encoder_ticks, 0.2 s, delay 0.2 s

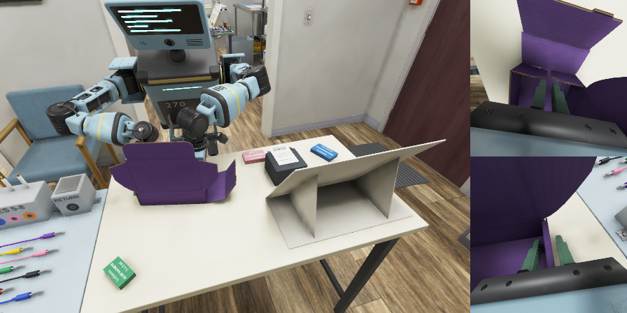R joints 119 34 -96 110 40 -85 85, 613 -154 32, 70 -15 -70, -11 -99 9, 29. L joints 136 10 -106 66 -72 85 -44, 604 54 72, 0 1 -100, 99 -12 0, 13. Torso joints 343. Base. Camera 1202 92 618, -77 10 -62, 15 99 -2
3404,2436,959,3302,2500,1086,3020,29,3598,2161,843,2801,1233,3010,1551,13,343,0,0,2048

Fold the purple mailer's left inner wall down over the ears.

3397,2437,952,3298,2483,1094,3024,29,3615,2181,862,2793,1237,3041,1466,16,343,0,0,2048
